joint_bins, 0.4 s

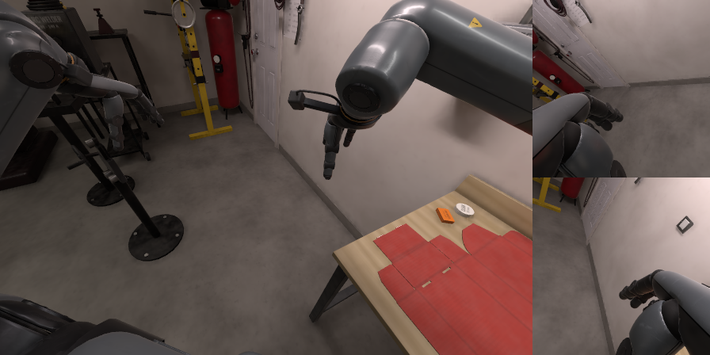R joints 89 53 -55 107 -111 95 -111, 505 -9 362, 0 0 -100, 100 0 0, 96, tips 17 -13 122, 29 106 123, 6 107 125, -18 107 121. L joints -3 73 41 129 80 -97 27, 438 419 388, 0 0 -100, -100 0 0, 96, tips 17 13 122, 29 -106 123, 6 -107 125, -18 -107 121. Torso joints 668. Base. Head 16 43. Camera 129 24 627, 70 20 -69, 28 -96 0

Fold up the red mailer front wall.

128 128 128 128 128 128 129 255 128 128 128 128 128 128 128 128 128 128 128 128 128 128 128 128 128 128 128 255 128 128 128 128 128 128 128 128 128 128 128 128 128 128 128 79 128 128
